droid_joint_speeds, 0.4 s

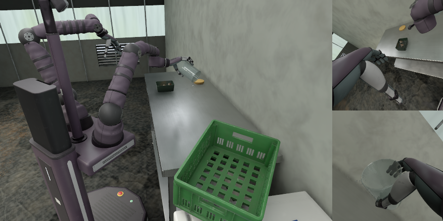R joints -34 50 -21 67 85 -60 -81, 806 -161 1136, 49 -53 -69, 60 -37 71, 92, tips 14 -8 140, 22 98 141, 4 99 141, -12 97 136, -28 96 121. L joints -6 -15 16 113 -31 56 28, 466 226 1269, 0 0 -100, -100 0 0, 114, tips 15 24 137, 21 -109 141, 4 -109 141, -13 -110 136, -28 -111 118. Torso joints 537. Camera -520 -980 1600, 71 54 -46, 60 -80 -3

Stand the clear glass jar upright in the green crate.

[0.14, -0.30, -0.02, 0.15, 0.26, -0.27, 0.18, 0.33, 0.000, 0.000, 0.000, 0.000, 0.000, 0.000, 0.000, 0.000, 0.000, 0.000, 0.000, 0.000, 0.000, 0.000, 0.000, 0.00, 0.00, 0.00, 0.00, 0.00, 0.00, 0.00, 0.00, 0.000, 0.000, 0.000, 0.000, 0.000, 0.000, 0.000, 0.000, 0.000, 0.000, 0.000, 0.000, 0.000, 0.000, 0.000, 0.000]
